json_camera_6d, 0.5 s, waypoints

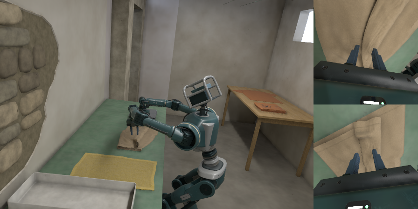R -119 166 2048, 3 96 28, 97 4 -23, 35. L -176 232 1836, 3 95 30, 100 -2 -6, 35. Base. Camera 866, 10 -95 -31
{"right": {"position": [-0.119, 0.166, 2.048], "rotation": [0.232, -0.280, 0.932, 0.972, 0.036, -0.231], "gripper": 0.035}, "left": {"position": [-0.176, 0.232, 1.836], "rotation": [0.054, -0.304, 0.951, 0.998, -0.016, -0.062], "gripper": 0.035}, "base": [0.000, 0.000, 0.000]}

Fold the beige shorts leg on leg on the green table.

{"right": {"position": [-0.123, 0.200, 2.059], "rotation": [0.232, -0.280, 0.931, 0.972, 0.036, -0.232], "gripper": 0.035}, "left": {"position": [-0.180, 0.266, 1.847], "rotation": [0.055, -0.308, 0.950, 0.998, -0.022, -0.065], "gripper": 0.035}, "base": [0.000, 0.000, 0.000]}
